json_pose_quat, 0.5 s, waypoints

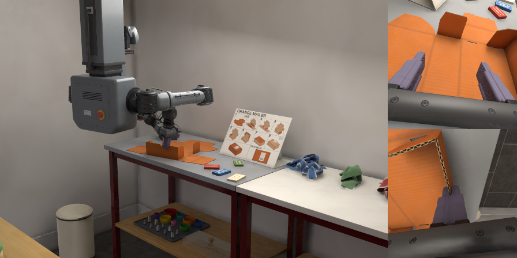R 435 -41 71, 2 14 -99, -100 -3 -2, 2. L 621 51 86, 1 -90 -44, -100 -4 5, 86. Base. Camera -1683 -1735 790, 80 56 -22, 58 -82 0
{"right": {"position": [0.435, -0.041, 0.071], "rotation": [0.055, -0.715, 0.696, 0.042], "gripper": 0.002}, "left": {"position": [0.621, 0.051, 0.086], "rotation": [0.381, 0.620, -0.581, 0.366], "gripper": 0.086}, "base": [0.000, 0.000, 0.000]}

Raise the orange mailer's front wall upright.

{"right": {"position": [0.432, -0.040, 0.060], "rotation": [0.056, -0.708, 0.702, 0.046], "gripper": 0.000}, "left": {"position": [0.623, 0.049, 0.081], "rotation": [0.388, 0.592, -0.586, 0.394]}}
